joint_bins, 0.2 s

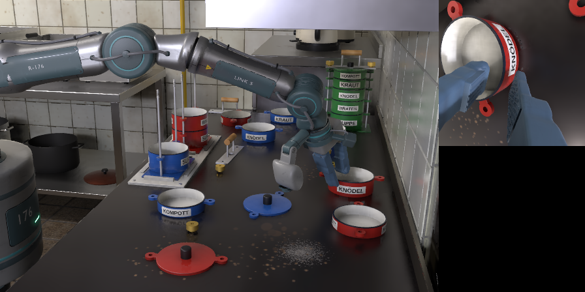R joints -4 73 38 24 51 -145, 874 144 44, 32 34 -88, -60 -65 -47, 27. Torso joints 19. Base. Camera 754 -1013 505, -13 94 -32, 99 13 0

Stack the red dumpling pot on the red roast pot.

128 133 124 128 127 128 77 128 128 128 128
